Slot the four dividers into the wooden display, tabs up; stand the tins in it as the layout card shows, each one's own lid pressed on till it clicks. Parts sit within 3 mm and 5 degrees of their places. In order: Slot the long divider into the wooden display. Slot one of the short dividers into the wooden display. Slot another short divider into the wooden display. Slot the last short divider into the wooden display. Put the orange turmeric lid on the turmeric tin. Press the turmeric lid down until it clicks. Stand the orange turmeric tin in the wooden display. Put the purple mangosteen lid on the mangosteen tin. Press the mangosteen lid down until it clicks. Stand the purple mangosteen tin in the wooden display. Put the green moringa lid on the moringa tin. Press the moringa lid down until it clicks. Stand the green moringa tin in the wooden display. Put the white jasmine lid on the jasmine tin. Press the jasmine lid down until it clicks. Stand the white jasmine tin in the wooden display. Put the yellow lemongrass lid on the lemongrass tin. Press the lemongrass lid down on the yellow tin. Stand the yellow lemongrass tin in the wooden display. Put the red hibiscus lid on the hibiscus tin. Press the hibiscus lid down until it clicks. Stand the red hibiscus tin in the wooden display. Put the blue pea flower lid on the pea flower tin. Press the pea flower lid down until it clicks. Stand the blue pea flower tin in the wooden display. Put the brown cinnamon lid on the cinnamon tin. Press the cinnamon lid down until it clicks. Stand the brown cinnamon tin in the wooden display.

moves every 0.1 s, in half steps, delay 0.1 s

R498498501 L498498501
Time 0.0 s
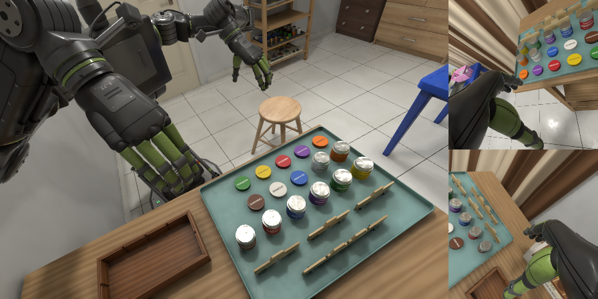C547 R468556304500600499578500437096t515488623i521606624m504606625r487607622l472604602e385549312 L506590407499600501423499563096t515512623i521394624m504394625r487393622l472396602e509566492

hold
Ri501500500r500489501l500498501
Ri502500500m501500500r500458494l502476507
Ri502500500m502500500r502437467l506446496
Rm502500500r503450448l507439468
Rl505462455
Rl501489465
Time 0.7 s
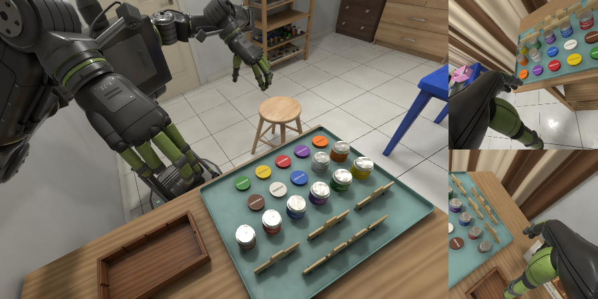C547 R468555304500600499578500437096t515488623i523606624m506606625r490540580l478541586e385549312 L506590407499600501423499563096t515512623i521394624m504394625r487393622l472396602e509566492

Rl500500486
Rr500501495l501500495
Rl501501497 B502502500
Rr500500498l501501499 B507509500
Rr500500499l500501499 B513518500
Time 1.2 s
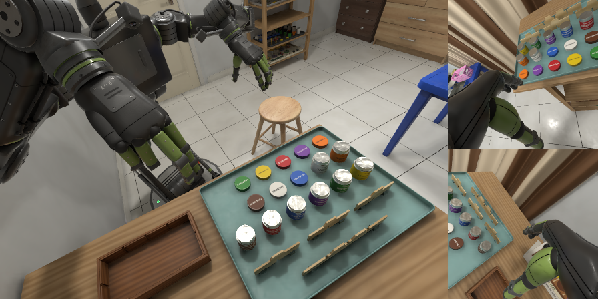C547 R468555304500600499578500437096t515488623i523606624m506606625r490540567l479538561e385549312 L506589407500600501423499563096t515512623i521394624m504394625r487393622l472396602e509566492

B520526500
B527534500
B532541500
B536546500
B539550500
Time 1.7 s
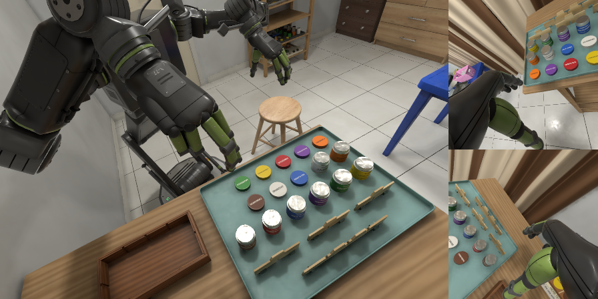C547 R490556309500600499578500438096t515488623i523606624m506606625r490540566l479539560e411549318 L528590412499600501423499563096t515512623i521394624m504394625r487393622l472396602e534567498

B541553500
B541554500
B541553500
B539550499
B536547499
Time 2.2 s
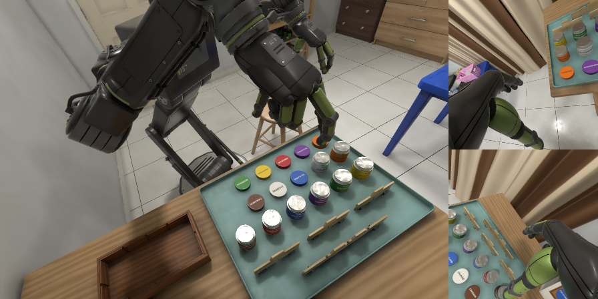C547 R525556318499600499578500438096t515488623i523606624m506606625r490540566l479539560e445549326 L563590421499600501423499563096t515512623i521394624m504394625r487393622l472396602e568566506

B532542500
B528536500
B522528500
B515519500
B509511500
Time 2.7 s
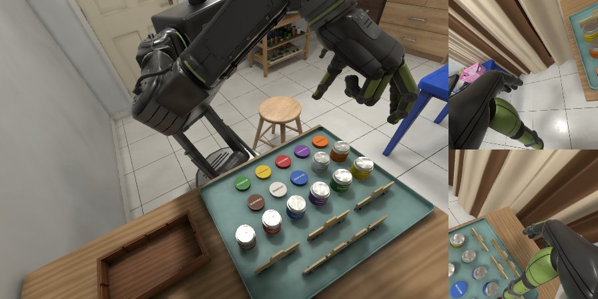C547 R549556324499600499578500437096t515488623i523606624m506606625r490540566l479539560e466549331 L587590426499600501423499563096t515512623i521394624m504394625r487393622l472396602e590566511

hold
hold
hold
hold
hold
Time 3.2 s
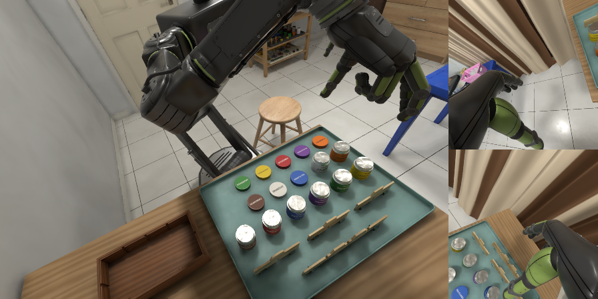C547 R550555323500600499578500437096t515488623i523606624m506606625r490540566l479539560e467549331 L588589426500600501423499563096t515512623i521394624m504394625r487393622l472396602e591566511

hold
hold
hold
hold
hold
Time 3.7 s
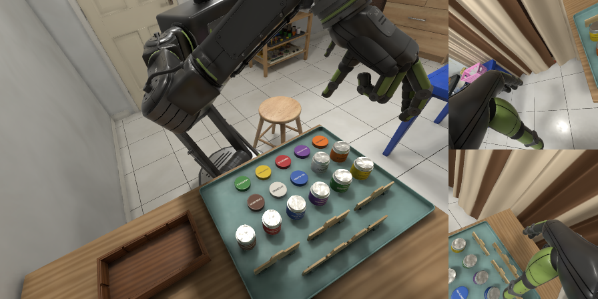C547 R550555324500600499578500437096t515488623i523606624m506606625r490540566l479539560e467549331 L589590426499600501423499563096t515512623i521394624m504394625r487393622l472396602e591566511

R498522487500504500500t500510501i500486501m500489500 L514498520
R498548472500510500500t500512501i500485501m500488500 L530498539
R497570462500516500500t500514501i501487500m500488500 L542498555
R497580457500518500500t500512500i501489500m500488500 L548498561
R495588453500518500500t500512500i500488500m500488500 L542498555
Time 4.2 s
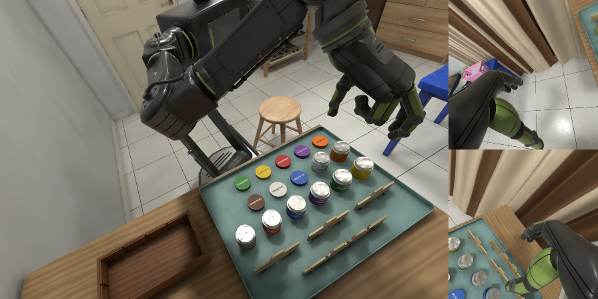C547 R550564318499600500574500432078t515500624i523590625m506594625r490540566l479539560e465554330 L594590433499600501423499563096t515512623i521394624m504394625r487393622l472396602e589566520

R496588451499518498500t500512500i500488500m500488500 L530498539
R496586451499518498500t500511500i500488500m500488500 L514498520
R495588449500520500500t500510500i500488500m500488500
R496586451500520500500t500509500i500488500m500488500
R497586453499518498500t500509500i500494500m500488500
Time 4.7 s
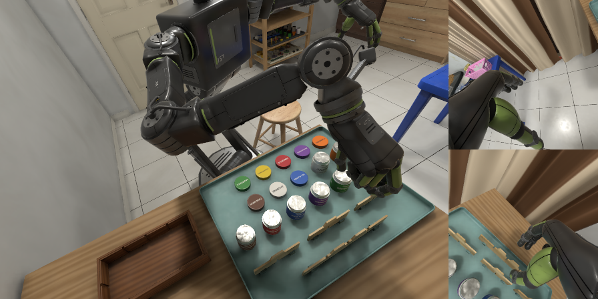C547 R550591304499600500559500419038t515519624i524570626m506573625r490540566l479539560e462565330 L601590442499600501423499563096t515512623i521394624m504394625r487393622l472396602e584564531

R497586453499518498500t500510500i500495500m500495500
R496582455499518498500t500503500i500499500m500498500
R496564464500514500500t501509498i499493499m500494498r500500499l500500499
R497546475500510500500t500503500i500499500m500497500r499500500
R497524486t501511497i499494498m500495498r500500499
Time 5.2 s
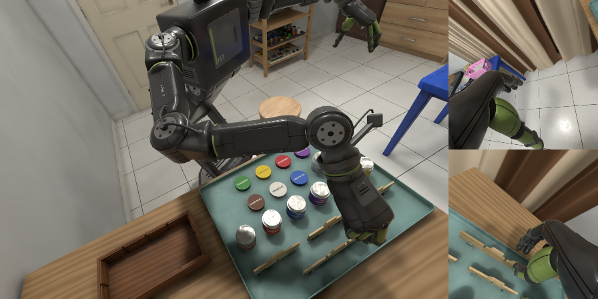C547 R550611293500600500548501412020t515529624i524563625m506564625r490540566l479539560e463572332 L601590442499600501423499563096t515512623i521394624m504394625r487393622l472396602e584564531

R498506496t499499501i500502501m500501501r500500501
Ri500502501
hold
Ri500501500
hold
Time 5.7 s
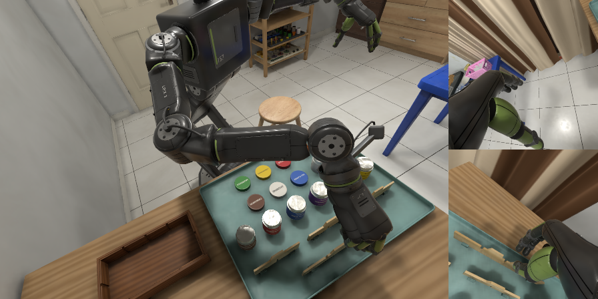C547 R550614291500600500546500411017t515531625i523562626m506562626r490540567l479539559e463573332 L601590442499600501423499563096t515512623i521394624m504394625r487393622l472396602e584564531

R498496501r500500499
R496494502 L496496502
hold
Rl500500501
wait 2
R501524502
R503552501
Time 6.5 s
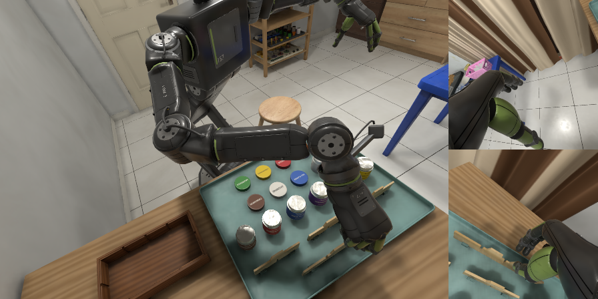C547 R550614291500600500546500411017t515531625i523562626m506562626r490540566l478539560e463573332 L601589442499600501423499563096t515512623i521394624m504394625r487393622l472396602e584563531

R503568501500502500500e508536512
R503562501
R501552502
R498534501
R496516502
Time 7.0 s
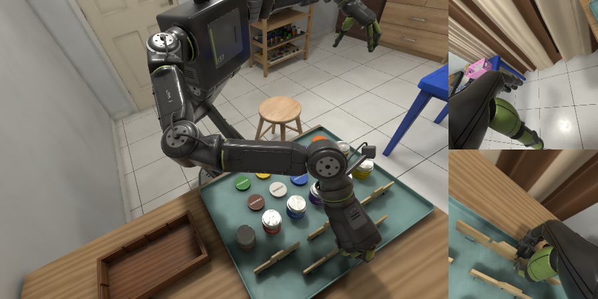C547 R551630291500600500545500411017t515531625i523562626m506562626r490540566l478539560e465580334 L601589442499600501423499563096t515512623i521394624m504394625r487393622l472396602e584563531

hold
R498498501
hold
Rt500506500i500494500m500495500
hold
Rt500506500i500494500m500494500
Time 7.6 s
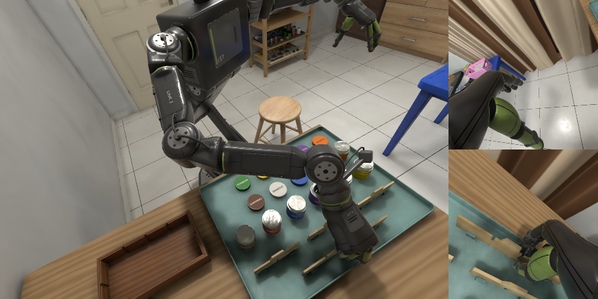C547 R551631291500600500545500411009t515535625i523558626m506559626r490540566l478539560e464580334 L601589442499600501423499563096t515512623i521394624m504394625r487393622l472396602e584563531

Rt500506500i500493500m500494500
Rt500505500i500494500m500494500
Rt500506499i500495499m500495499
Rt501505498i499496498m500498498l500500499
Rt501508497i499496498m500498498r500500497l501500497
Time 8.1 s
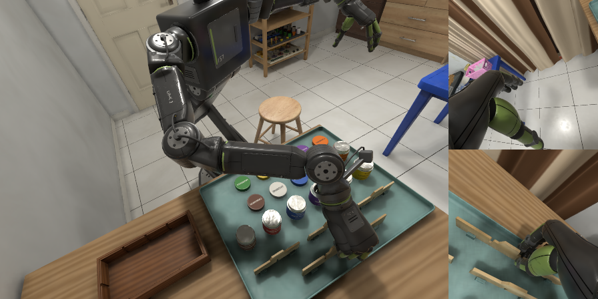C547 R551631291500600500545500411001t515538625i524553626m506554626r490540566l478539560e464580334 L601589442499600501423499563096t515512623i521394624m504394625r487393622l472396602e584563531

R498494501
R498476501r500500497l501501497
R498454501m500497498r500500497l501500497
R498426501
R492410502r500501497l500500498
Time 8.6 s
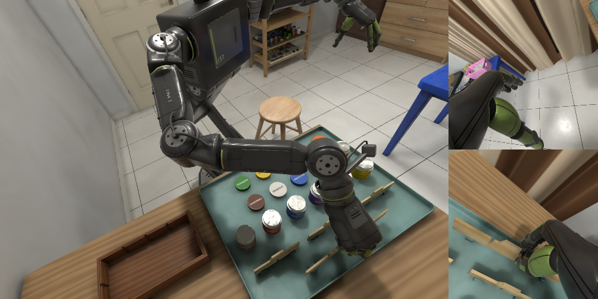C547 R551625291500600500545500411000t515539625i524554626m507555625r490540561l479539555e464579334 L601589442499600501423499563096t515512623i521394624m504394625r487393622l472396602e584563531

R464420500
R431444500
R405472497499500498500t501506498r500501499l500501499
R393492499
R388502499
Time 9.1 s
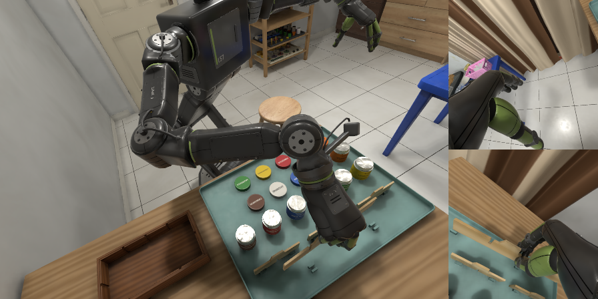C547 R532610291501600499545499411000t515539624i524554626m507555625r490541559l479540553e445572330 L601589442499600501423499563096t515512623i521394624m504394625r487393622l472396602e584563531

R391502500500500500500
R391502500
R394502501500498500500
R391502500
R391500500498500501500
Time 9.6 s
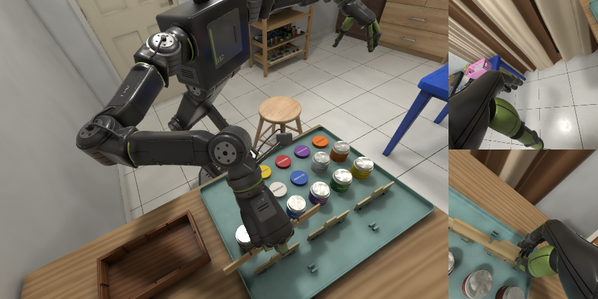C547 R507611290501600498545498411000t515539624i524554626m507555625r490541559l479540553e422568333 L601589442499600501423499563096t515512623i521394624m504394625r487393622l472396602e584564531

R391500500
R394502501500500500500
R394502501
R393500499499500498500
R393500499
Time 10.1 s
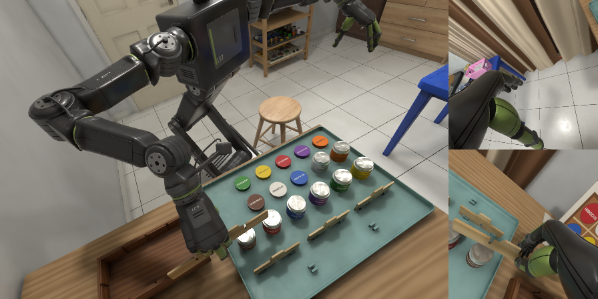C547 R475612289502600497545496411000t515539624i524554626m507555625r490541559l479540553e395552347 L601589442499600501423499563096t515512623i521394624m504394625r487393622l472396602e584564531

R394500501
R392500501
R394500501
R393500499497500499500
R399500498e474470548
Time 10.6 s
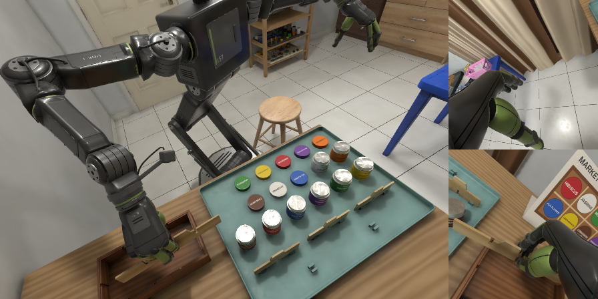C547 R446613288503600496545495411000t515539624i524554626m507555625r490541559l479540553e383537362 L601589442499600501423499563096t515512623i521394624m504394625r487393622l472396602e584564531

R415500499e481480538
R439500498
R467500501
hold
hold
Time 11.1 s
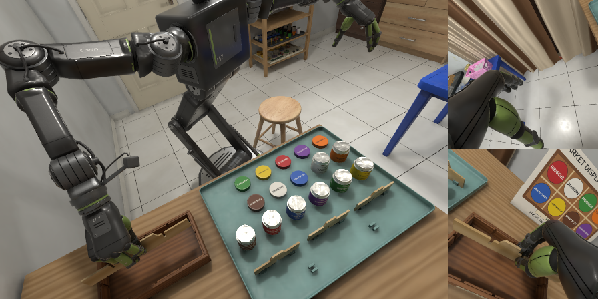C547 R431614288503600496545495411000t515539624i524554626m507555625r490541559l479540553e380534368 L601589442500600501423499563096t515512623i521394624m504394625r487393622l472396602e584564531

R503498501
R503500501
R502510499502504504500
R501522497503508505500
R503526496503508507500
R503522496501506506500
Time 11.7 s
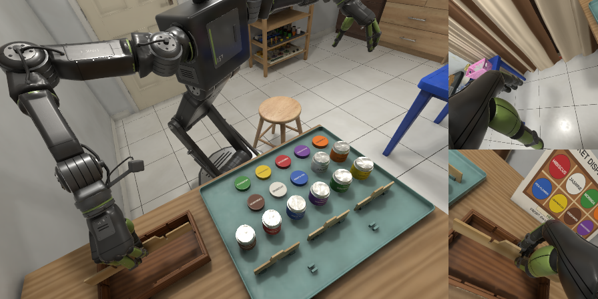C547 R432618287499600498542498409000t515539624i524554626m507555625r490541559l479540553e382535365 L601589442500600501423499563096t515512623i521394624m504394625r487393622l472396602e584564531

R504510498
hold
R499498503501500502500
hold
hold
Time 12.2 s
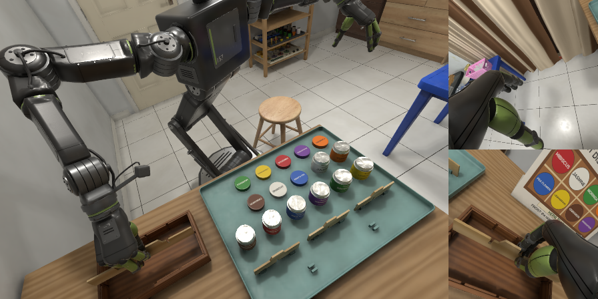C547 R432619287497600498541499409000t515539624i524554626m507555625r490541559l479540553e383536364 L601589442500600501423499563096t515512623i521394624m504394625r487393622l472396602e584564531

hold
hold
R504498503
hold
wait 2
R501502502
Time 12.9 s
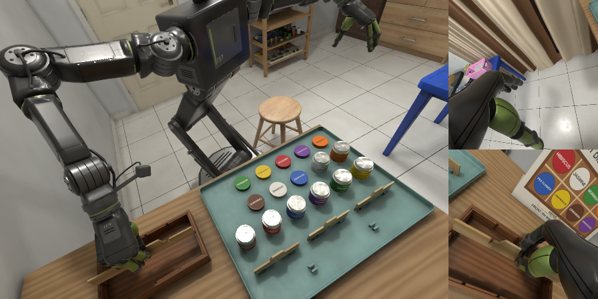C547 R432620287497600498541499409000t515539624i524554626m507555625r490541559l479540553e383536364 L601589442500600501423499563096t515512623i521394624m504394625r487393622l472396602e584564531

R502504504
R502504504
R500504504
Rt502507498i499495498m499497499
R499500503
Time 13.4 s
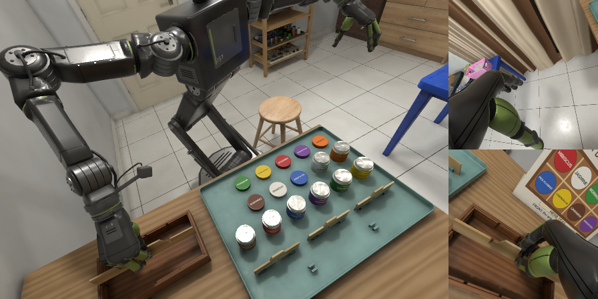C547 R432621287497600498541499409000t515539624i524553626m507555625r490541559l479540553e383536364 L601589442500600501423499563096t515512623i521394624m504394625r487393622l472396602e584564531

R499500503
hold
R501500502499500498500
R503502501
hold
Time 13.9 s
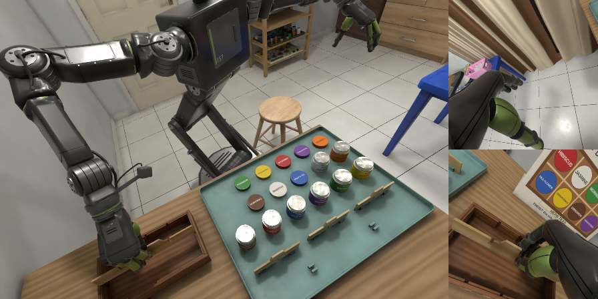C547 R432622288498600497541499409000t515539624i524553626m506555626r490541559l479540553e383536364 L601589442500600501423499563096t515512623i521394624m504394625r487393622l472396602e584564531

hold
hold
R501486502
R501476502
R501480502
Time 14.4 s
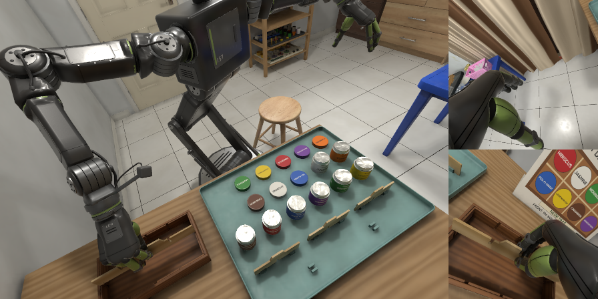C547 R432620288498600497541498409000t515539624i524553626m506555626r490541559l479540553e383536364 L601589442500600501423499563096t515512623i521394624m504394625r487393622l472396602e584564531

hold
R501498502502500499500
hold
hold
R502500499497502504500
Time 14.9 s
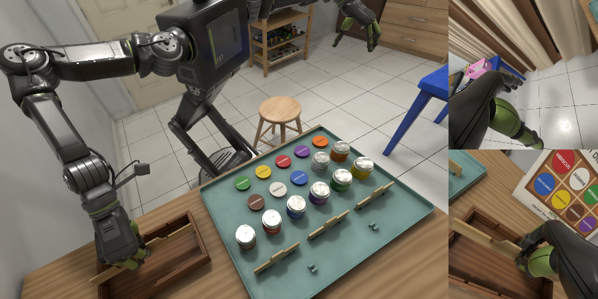C547 R432619288498600498541499409000t515539624i524553626m506555626r490541559l479540553e382535364 L601589442500600501423499563096t515512623i521394624m504394625r487393622l472396602e584564531

R501502497495502507500
R501500497496502506500
hold
hold
hold
R503502501498500501500
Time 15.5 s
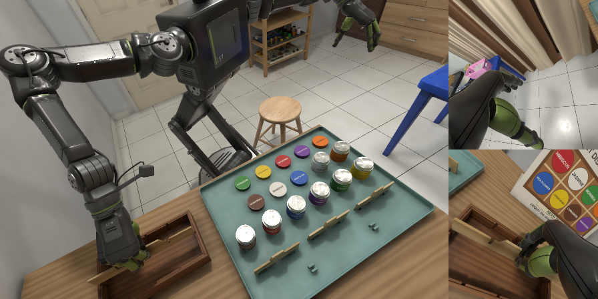C547 R432620287495600496539498408000t515539624i524553626m506555626r490541559l479540553e383535364 L601589442500600501423499563096t515512623i521394624m504394625r487393622l472396602e584564531

R503504501
R501504502
R499502503
R500502504
R500500504
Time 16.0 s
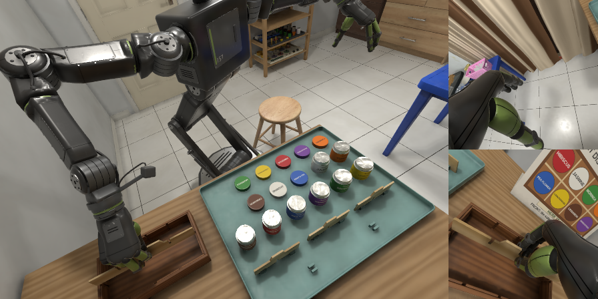C547 R432621287494600495539498408000t515539624i524553626m506555626r490541559l479540553e383536363 L601589442500600501423499563096t515512623i521394624m504394625r487393622l472396602e584564531

R500500504
R499500503
R501502502
R503502501502500499500
R503500501
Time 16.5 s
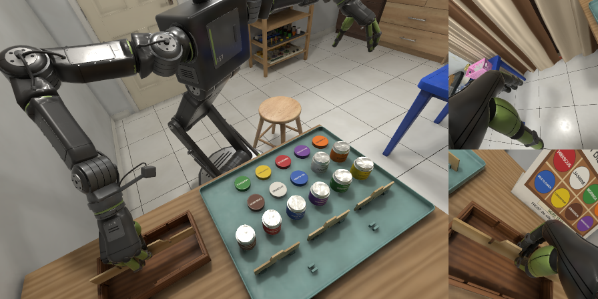C547 R432622288494600495539498408000t515539624i524553626m506555626r490541559l479540553e383536363 L601589442500600501423499563096t515512623i521394624m504394625r487393622l472396602e584564531

hold
hold
R501500502499500498500
R501502502500500496500
hold
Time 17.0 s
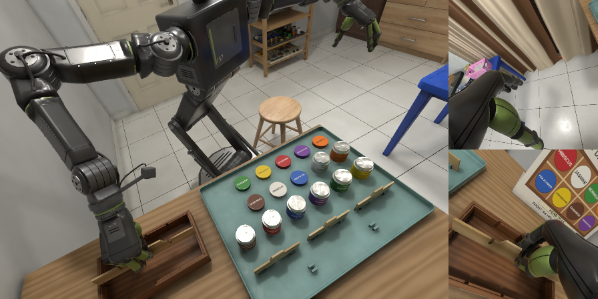C547 R432622288496600496539498408000t515539624i524553626m506555626r490541559l479540553e383536363 L601589442500600501423499563096t515512623i521394624m504394625r487393622l472396602e584564531

R502500499
R502500499501500497500
R500502500
hold
R499502503
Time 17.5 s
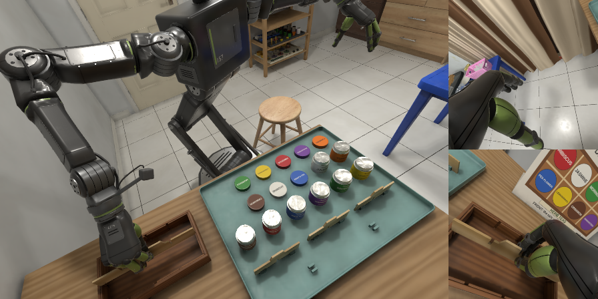C547 R432623287498600497539498408000t515539624i524553626m506555625r490541559l479540553e383536363 L601589442500600501423499563096t515512623i521394624m504394625r487393622l472396602e584564531

hold
hold
hold
R500498500499500498500t502511496i498494497m500495497
R501500502t502516494i497491496m500492496r499501499l500501499
R501504502499500498500r499501498
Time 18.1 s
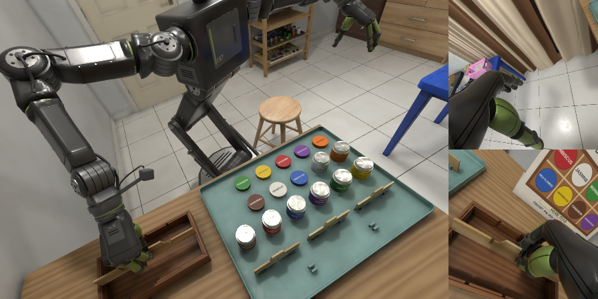C547 R432624287499600496539497408000t515540624i524553625m506555625r490542559l479540553e383536363 L601589442500600501423499563096t515512623i521394624m504394625r487393622l472396602e584564531

R501510502l500501498
R501514502r500501498
R501516502
R503516501
R501516502
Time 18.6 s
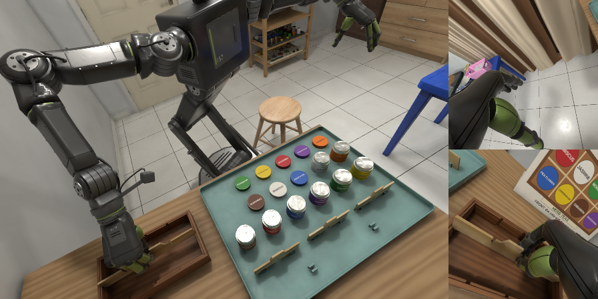C547 R432627287499600496539497408000t515540624i523553625m507554625r490543556l478542551e383538362 L601589442500600501423499563096t515512623i521394624m504394625r487393622l472396602e584564531

R501516502
R503514501
R500508500
hold
hold
